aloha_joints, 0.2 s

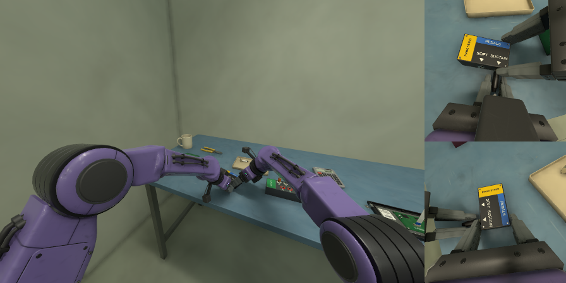R joints 121 -16 4 39 54 -65 141, 709 40 35, 31 53 -79, 87 -50 0, 65. L joints 144 0 16 87 15 -25 -21, 664 83 18, 54 -31 -78, -50 -87 0, 21. Torso joints 496. Camera 140 23 451, 90 23 -37, 25 -97 0
[2.513, 0.003, 0.277, 1.513, 0.259, -0.438, -0.360, 0.23, 2.106, -0.284, 0.076, 0.684, 0.939, -1.136, 2.455, 0.69, 0.496]

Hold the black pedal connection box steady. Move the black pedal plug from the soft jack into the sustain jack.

[2.520, 0.004, 0.277, 1.518, 0.260, -0.439, -0.359, 0.23, 2.117, -0.284, 0.078, 0.697, 0.940, -1.132, 2.451, 0.79, 0.496]
